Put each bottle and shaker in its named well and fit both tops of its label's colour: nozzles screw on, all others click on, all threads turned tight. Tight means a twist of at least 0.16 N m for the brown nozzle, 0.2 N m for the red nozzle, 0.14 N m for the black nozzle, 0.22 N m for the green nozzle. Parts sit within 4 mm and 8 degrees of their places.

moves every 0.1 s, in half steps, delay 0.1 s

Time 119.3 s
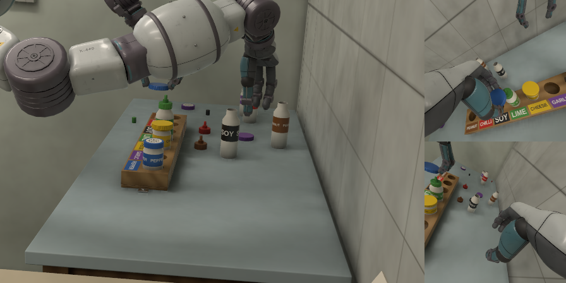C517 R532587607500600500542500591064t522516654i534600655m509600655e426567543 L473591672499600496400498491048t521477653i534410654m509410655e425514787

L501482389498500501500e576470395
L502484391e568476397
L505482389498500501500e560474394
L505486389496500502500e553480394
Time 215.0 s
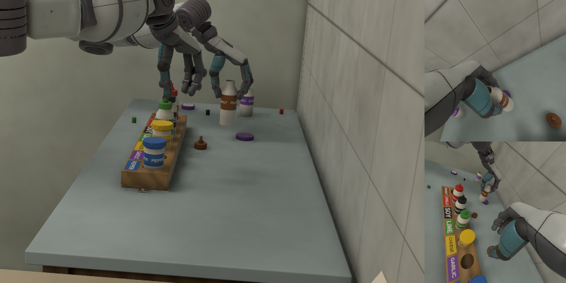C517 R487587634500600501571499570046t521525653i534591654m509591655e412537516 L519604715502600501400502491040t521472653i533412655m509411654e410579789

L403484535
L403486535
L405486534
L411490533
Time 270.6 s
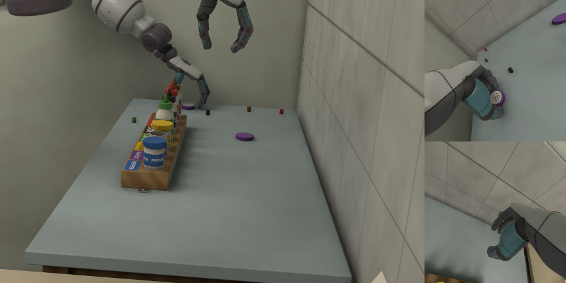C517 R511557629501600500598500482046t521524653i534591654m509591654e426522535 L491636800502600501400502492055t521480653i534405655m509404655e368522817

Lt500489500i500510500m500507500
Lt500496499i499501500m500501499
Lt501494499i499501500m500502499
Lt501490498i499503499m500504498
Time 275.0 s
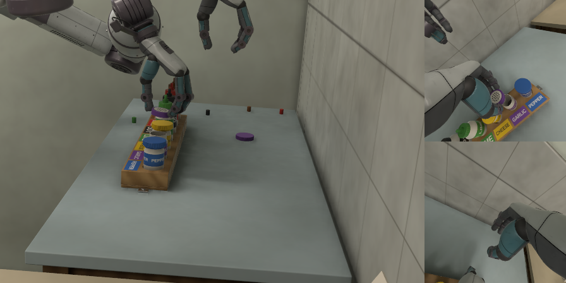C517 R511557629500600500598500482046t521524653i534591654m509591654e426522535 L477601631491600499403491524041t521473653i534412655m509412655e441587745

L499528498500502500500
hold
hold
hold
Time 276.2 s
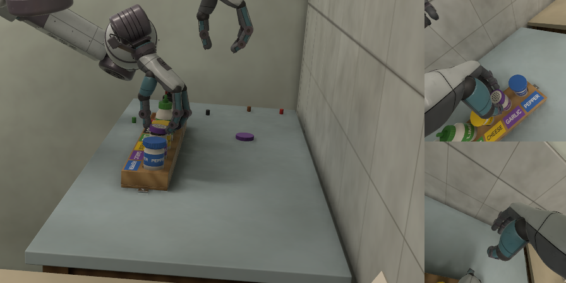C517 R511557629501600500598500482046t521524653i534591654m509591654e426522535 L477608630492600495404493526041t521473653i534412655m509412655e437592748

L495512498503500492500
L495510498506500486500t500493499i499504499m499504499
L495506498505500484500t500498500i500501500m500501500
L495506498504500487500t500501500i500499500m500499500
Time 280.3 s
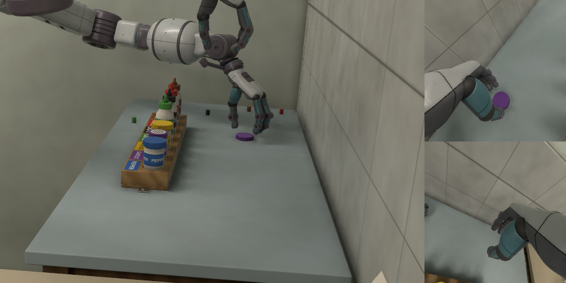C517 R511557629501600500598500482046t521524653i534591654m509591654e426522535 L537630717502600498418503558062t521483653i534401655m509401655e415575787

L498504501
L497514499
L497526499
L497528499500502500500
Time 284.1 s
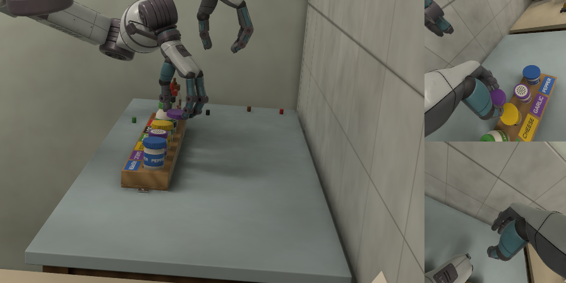C517 R511557629500600500598500482046t521524653i534591654m509591654e426522535 L486602642494600499418496558048t521477653i534409655m509408654e433580765

L452512435499502503500
L469528458499500503500t500490499i500505499
L484534479e500514487
L496524493
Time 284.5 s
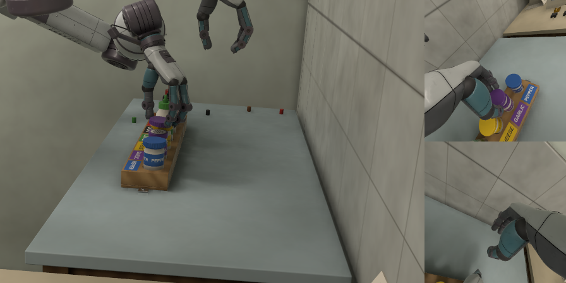C517 R511557629500600500598500482046t521524653i534591654m509591654e426522535 L477605630492600499419494558048t521477653i534409655m509408654e437585754

hold
hold
hold
L500506500501500502500
L502512499502500504500
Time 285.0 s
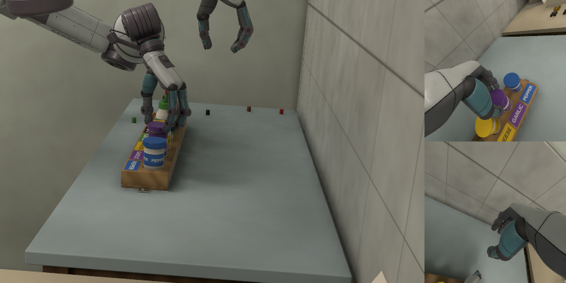C517 R511557629501600500598500482046t521524653i534591654m509591654e426522535 L477607630492600499419495558048t521477653i534409655m509408654e437586754

L500514500
L496514500
L494510501499500494500
L496508500500500487500t500492499i499503499m500504499
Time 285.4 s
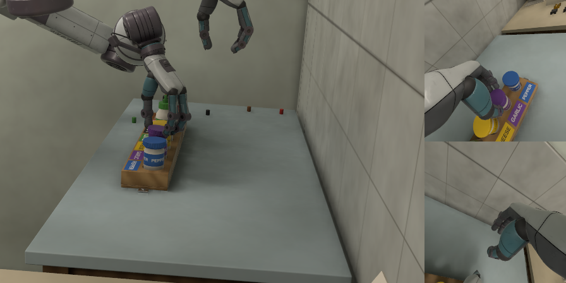C517 R511557629500600500598500482046t521524653i534591654m509591654e426522535 L477609630491600499419493558048t521477653i534409655m509408654e437587754

L497506499499500485500t500497500i500501500m500501500
L497504499501500488500t500501500i500499500m500499500
L498504501501500493500
Lt500501500i500499500m500499500
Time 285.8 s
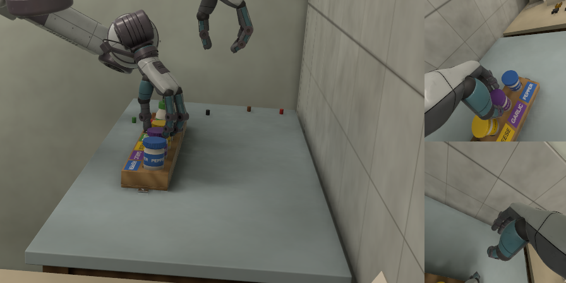C517 R511557629501600500598500482046t521524653i534591654m509591654e426522535 L476611629500600499418500558050t521478654i534409655m509408655e435588755

Li500499500m500499500
Lt500503500i500497500m500497500
Lt501505500i500494500m500495500
Lt501503500m500496500
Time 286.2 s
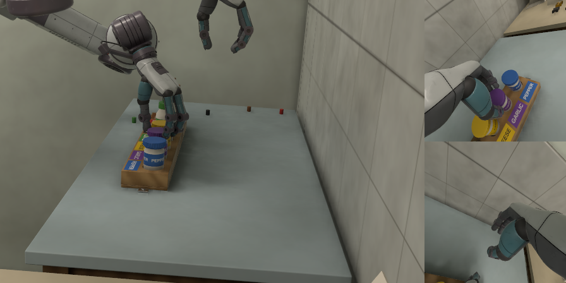C517 R511557629500600500598500482046t521524653i534591654m509591654e426522535 L476611630501600499418501558053t520480654i534407655m509406655e435588755

hold
L500496500t500499500i499499500
L500488500
L500484500
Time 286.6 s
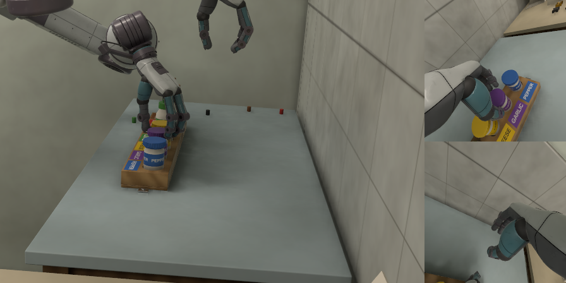C517 R511557629500600500598500482046t521524653i534591654m509591654e426522535 L476611630501600499418501558060t521483653i534402655m509402655e435588755

L501484502
L501486502t500496500i500503500m500503500
L500490500t500493500i500507500m500507500
Lt500490500i500510500m500510500
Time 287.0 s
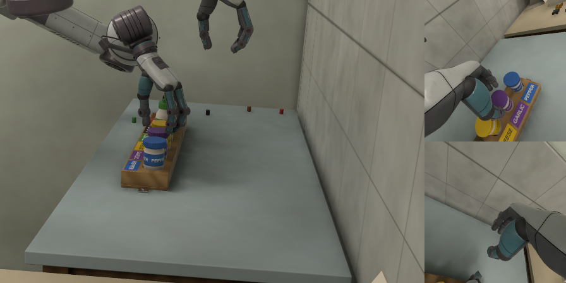C517 R511557629501600500598500482046t521524653i534591654m509591654e426522535 L477607630501600499418501558059t521481654i533402655m509402655e436587755

L500498500t500489500i500511500m500511500
Lt500489500i500511500m500511500
Lt500489500m500505500
Lt500496500i500506500m500505500
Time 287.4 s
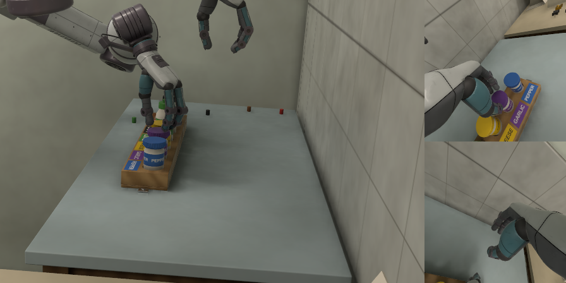C517 R511557629500600500598500482046t521524653i534591654m509591654e426522535 L477607630501600499418501558035t521470654i533415655m509415655e436586755

Lt500496500i500504500m500504500
Lt500497499i500503499m500504499
Lt500499500i500502500m500501500
L500504500t500499500m500501500
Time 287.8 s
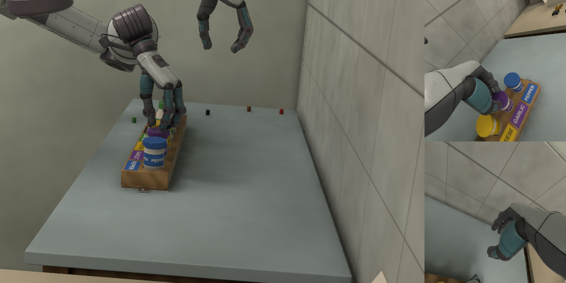C517 R511557629500600500598500482046t521524653i534591654m509591654e426522535 L477607630501600499418501558022t522463654i533421655m509421655e436586755

L500508500
L500514500
L500520500
L500526500
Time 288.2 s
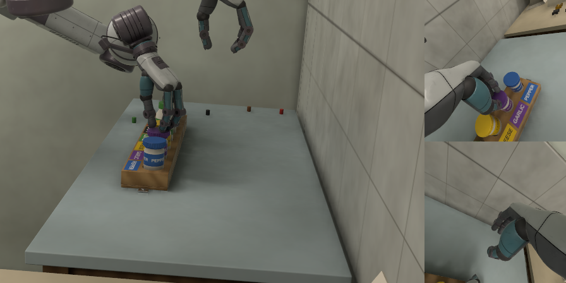C517 R511557629501600500598500482046t521524653i534591654m509591654e426522535 L477608630501600499418501558021t522463654i533422655m509422654e436587755

L500532500
L501538502
L501540502
L503542501
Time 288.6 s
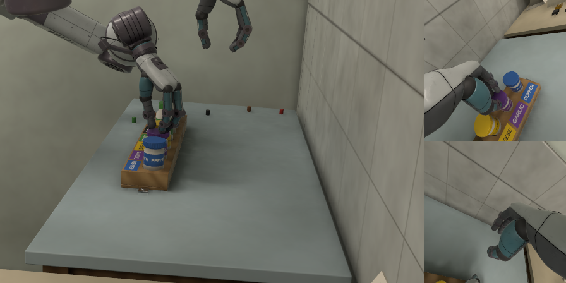C517 R511556629501600500598499482046t521524653i534591654m509591654e426522535 L476608630501600499418502558021t521462653i533422655m509422654e435588755

Li501500500
L501532502t500499500
L501510502e500496504
L502488499
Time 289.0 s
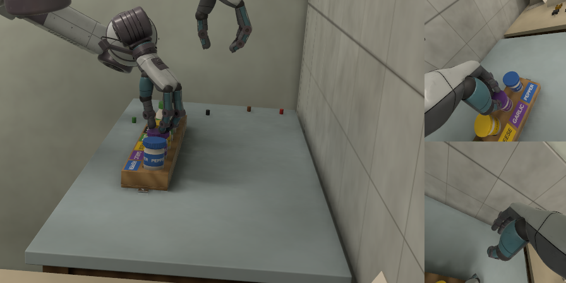C517 R511557629501600500598499482046t521524653i534591654m509591654e426522535 L476608630501600499418501558020t522462653i534422655m509422654e435588755

L502464499t499500500m499500500
L500454500
L496472500i499500500
hold
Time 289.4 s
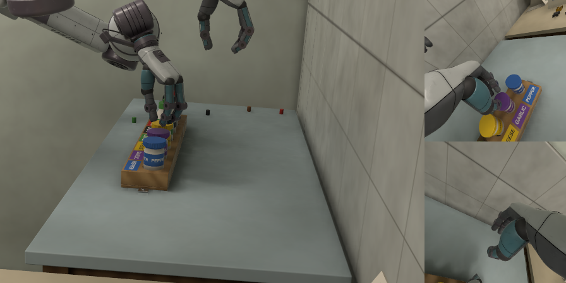C517 R512557629500600500598500482046t521524653i534591654m509591654e426522535 L477603630501600499418501558020t521462653i534422655m509422654e438585754

Lm501500500
hold
hold
hold
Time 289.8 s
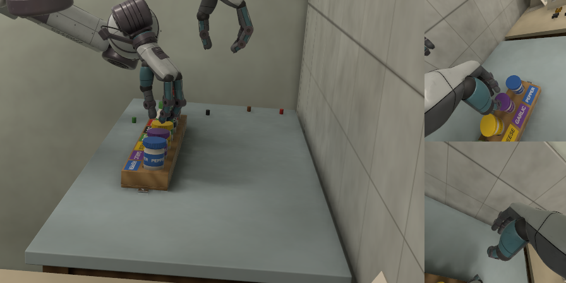C517 R511557629500600500598500482046t521524653i534591654m509591654e426522535 L476602630501600499418501558020t521462653i533422655m509422654e438584754

Lt500505501i500494502m499503498
Lt500519503i498478504m498516485
Lt500537502i494462502m498525462
Lt501542499i490458497m499517451
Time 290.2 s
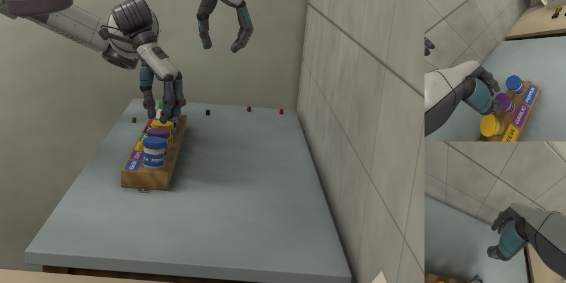C517 R511557629501600500598499482046t521524653i534591654m509591654e426522535 L476602630501600499418501558026t521467654i533414657m508427651e438584754

Lt501531497i492470494m501506458
Lt500520496i493485495m501500476
Lm501502490
Lm500501495
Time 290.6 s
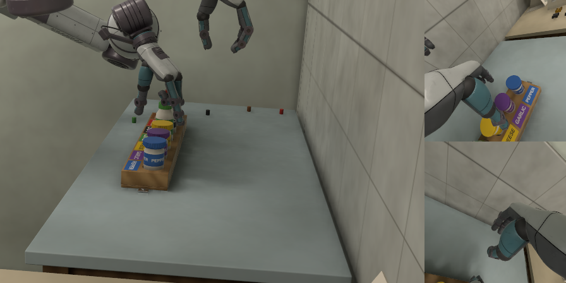C517 R511557629501600500598500482046t521524653i534591654m509591654e426522535 L476602630501600499418501558080t522509653i523372653m508444598e438584754

Li500499500
hold
hold
hold
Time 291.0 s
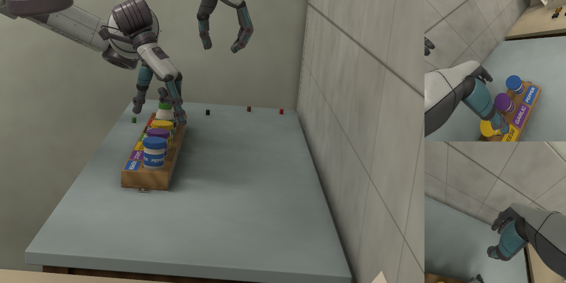C517 R511557629501600500598500482046t521524653i534591654m509591654e426522535 L476602630501600499418501558086t521514652i522370653m508445593e438584754

L502480504500498500500t500492501i500503501
L505458509t500489502i499506502
L509440522500496500500t500487501i499509502
L517436541500494500500t500488500i500510501
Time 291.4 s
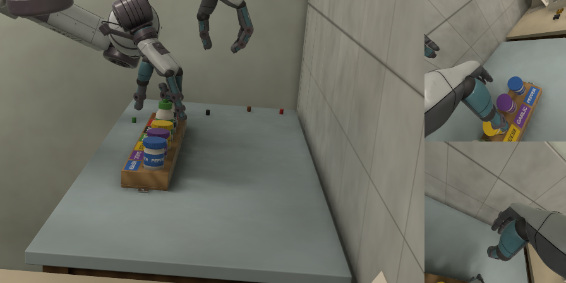C517 R511557629500600500598500482046t521524653i534591654m509591654e426522535 L477598631501600499418501557078t521507653i522373654m508445593e439583754

L527448565500492500500t500489500i500511500e492460549
L535466583500492500500t500490500i500510500e475462569
L541488596500492500500t500490500i500510500
L543502599500492500500t500489500i500510500
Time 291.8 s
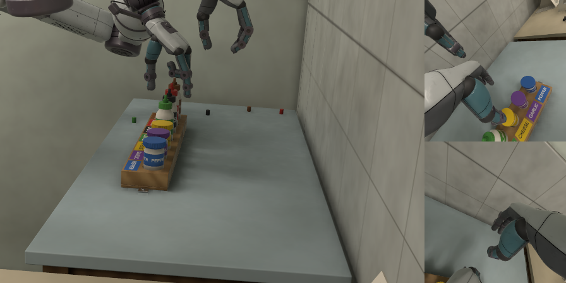C517 R511557629500600500598500482046t521524653i534591654m509591654e426522535 L482587643502600499415502553058t521494653i521386655m508445593e437575764

L543516599500492500500t500489500i500511500
L542520598500492500500t500490500i500511500
L540524599500492500500t500491500i500511500
L540524599500492500500t500492500i501511500e444472565
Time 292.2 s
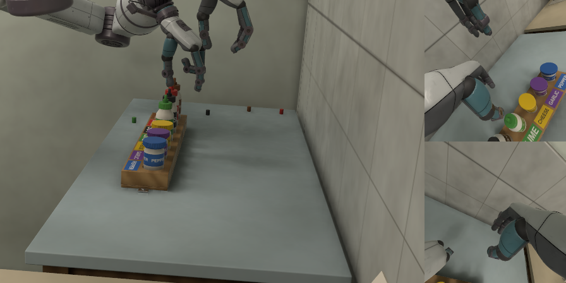C517 R511557629501600500598499482046t521524653i534591654m509591654e426522535 L490589665501600499412502548038t521481653i521399655m508445593e425571780

L542526598500492500500t500491500i501511500e447470559
L541526596500492500500t500491500i501512500e449472554
L541526596500492500500t500491500i501507500
L541524596500492500500t500497500i500506500
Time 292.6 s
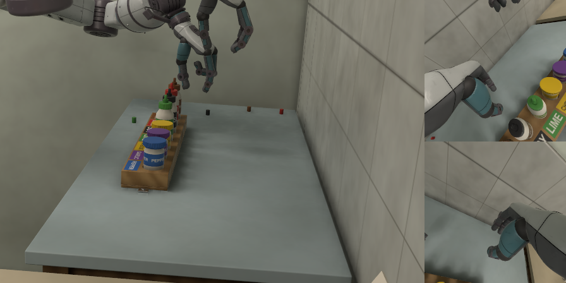C517 R511557629501600500598500482046t521524653i534591654m509591654e426522535 L498594686501600499410501543022t521471653i522413655m508445593e413566792

L542526598502492499500t500496500i500504500
L542526598501490497500t500498499i500504499
L542524598499490498500t501491498i502510498m501500497
L539524597500492500500t500500499i500501500m501500500
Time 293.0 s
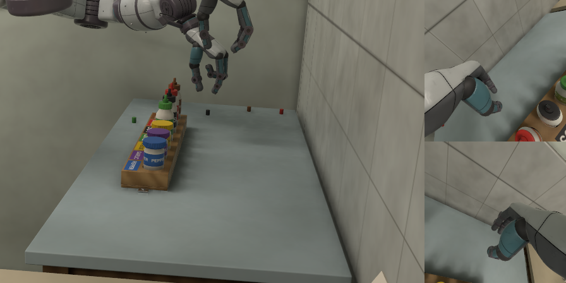C517 R511557629501600500598499482046t521524653i534591654m509591654e426522535 L507600707501600499407502537013t521465653i523419655m508445593e404561800

L539526597502492499500t500496499i500504499m500500499e473476521
L541526596502492499500t499503501i499496501m500500502e476476519
L541526596500492500500
L541526596499492498500
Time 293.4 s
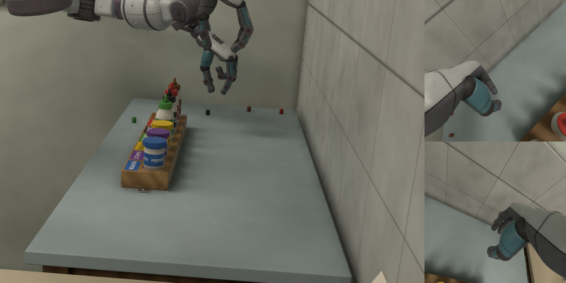C517 R511557629501600500598499482046t521524653i534591654m509591654e426522535 L515605728501600500405501532008t522462652i524423654m509445592e397556805

L542524598501490497500
L540524599502490499500i500499500
L539526597502492499500
L541526596501492497500
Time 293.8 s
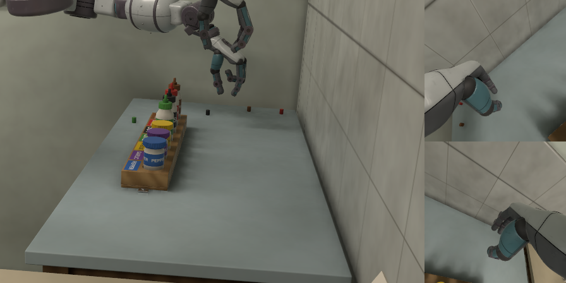C517 R511557629501600500598499482046t521524653i534591654m509591654e426522535 L523610749502600500403502525011t521464653i523420655m509445593e394554807

L541526596499492498500
L542526598500492500500
L541526596502492499500e513508491
L541524596502492499500
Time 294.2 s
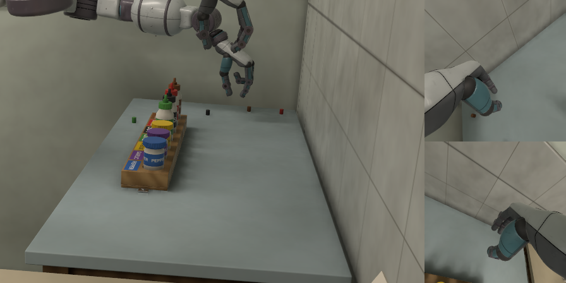C517 R511557629501600500598499482046t521524653i534591654m509591654e426522535 L531616770502600499402502520012t521464653i523420655m509445593e395556806

L541522596502490499500
L540528594502490499500
L540528590504492498500
L536528583502494499500
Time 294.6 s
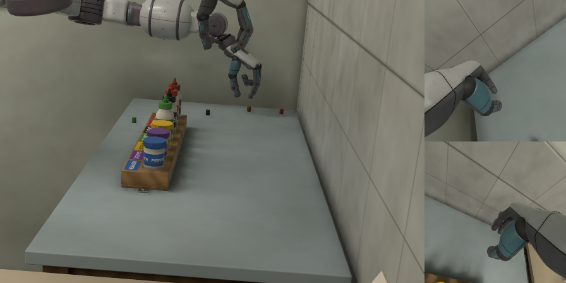C517 R511557629501600500598499482046t521524653i534591654m509591654e426522535 L539621790502600499401502514012t521464653i523420655m509445593e400560803

L526530559502494499500
L513532534
L506520512
L502506504502498499500
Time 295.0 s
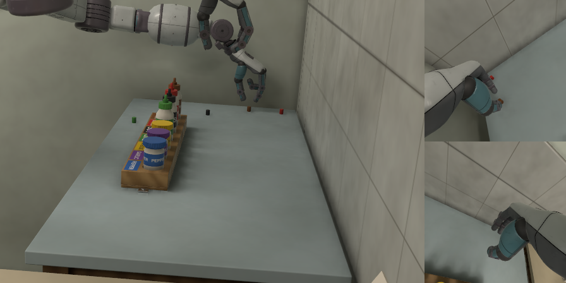C517 R511557629501600500598499482046t521524653i534591654m509591654e426522535 L545627803502600499401502510012t521464653i523420655m509445593e406565798

hold
hold
L499516498501500497500
L499532498
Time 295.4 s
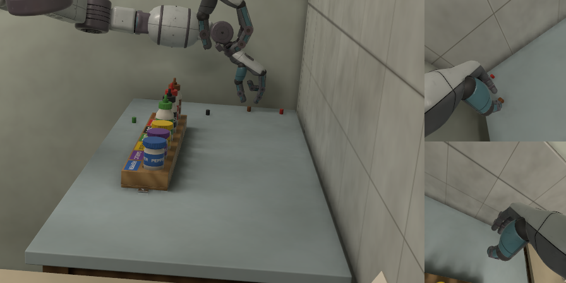C517 R511557629501600500598500482046t521524653i534591654m509591654e426522535 L545629804502600500400502509012t521464653i523420655m509445593e406565798

L499536498e501508497
L500526500
L500514500
hold
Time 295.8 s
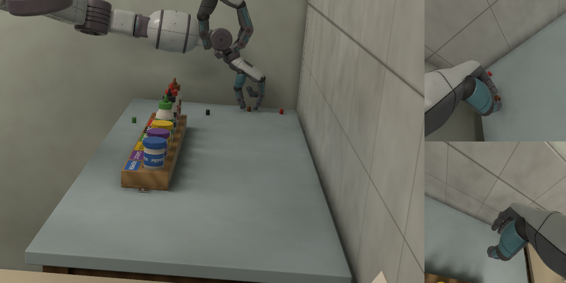C517 R511557629500600500598500482046t521524653i534591654m509591654e426522535 L545635804503600500400503509012t521464653i523420655m509445593e406567797

hold
Lt500496500i500503500
Lt500495500i500504500
Li500504500
Lt500495500i500505500
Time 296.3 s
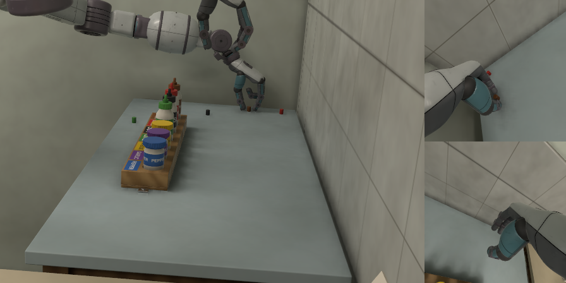C517 R511557629501600500598500482046t521524653i534591654m509591654e426522535 L545635804503600500400503509010t521463653i523421655m509445593e406567797

Lt500496500i500504500
Lt500496500i500505500
Lt500496500i500505500
Lt501497499i501503499m500500499
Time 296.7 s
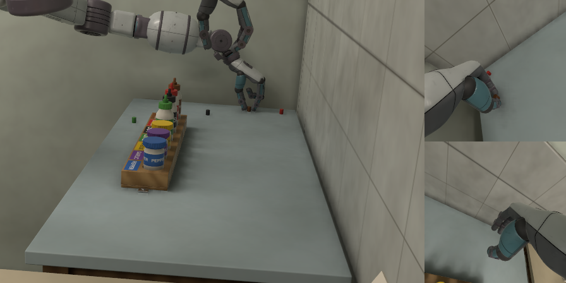C517 R511557629500600500598500482046t521524653i534591654m509591654e426522535 L545635804503600500400503509002t521458653i524426655m509445593e406567797

Lt501494498i501506498m500500496
Lt501491497i501508497
L499492498i501508497m500500496
L497474495500498500500t501491497i502509497m500500496
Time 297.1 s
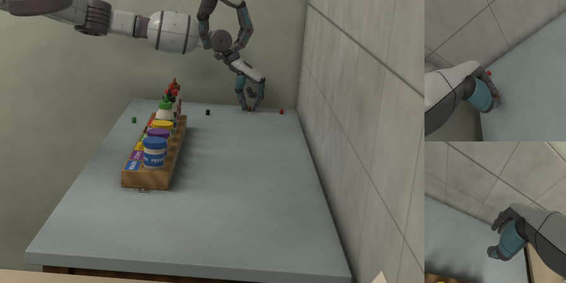C517 R511557629500600500598500482046t521524653i534591654m509591654e426522535 L545635804503600500400503509000t521457653i524427655m509445590e406567797

L485460485500496500500m500500496
L469454467500494500500m500500496
L453452448500492500500m500500496
L441454434500492500500
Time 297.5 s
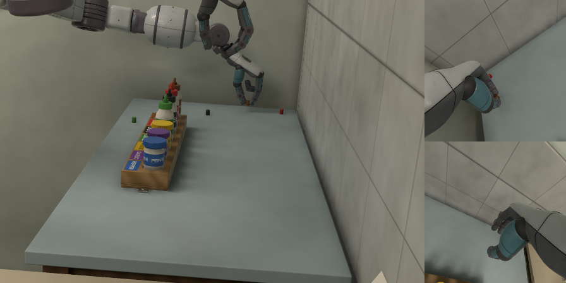C517 R511557629500600500598500482046t521524653i534591654m509591654e426522535 L542628800503600501400503507000t522456653i525428655m509445585e401563801

L436456430498492501500m500500496
L435458428498492501500
L435458428498490501500m500500497
L435458428498490501500
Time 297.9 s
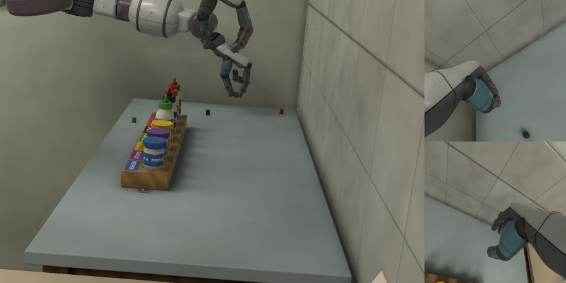C517 R511557629500600500598500482046t521524653i534591654m509591654e426522535 L529619785504600501400504500000t522456653i525428655m509445581e390552809

L437456427499492503500
L437456427499492503500
L437458427499490503500
L436458430498490501500
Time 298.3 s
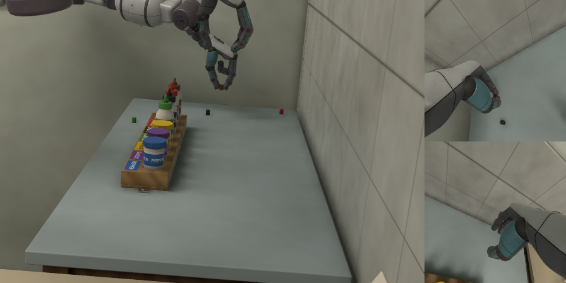C517 R511557629500600500598500482046t521524653i534591654m509591654e426522535 L516610769504600502400504493000t522456653i525428655m509445579e383542813

L436458430498492501500
L435458428499492503500
L437456427499490503500
L438456429499490503500
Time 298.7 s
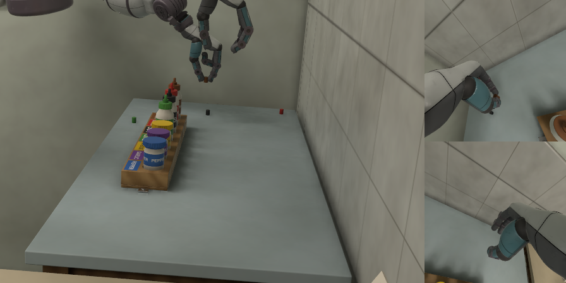C517 R511557629500600500598500482046t521524653i534591654m509591654e426522535 L503601754504600502401504486000t522456653i525428655m509445579e379536815

L438458429499490503500
L438458429499492503500
L442462433499492503500
L449468441501492502500
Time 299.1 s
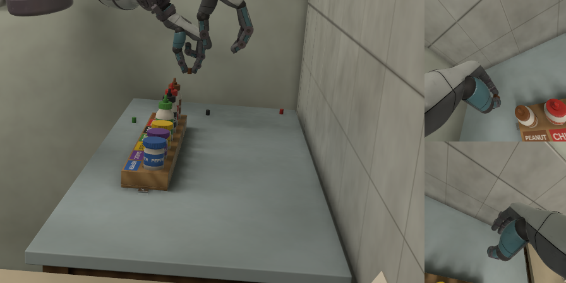C517 R511557629500600500598500482046t521524653i534591654m509591654e426522535 L489592738504600501402504479000t522456653i525428655m509445579e379536815

L460484453501494502500
L475502470
L489512483499498503500e510506497
L496508493e504500500
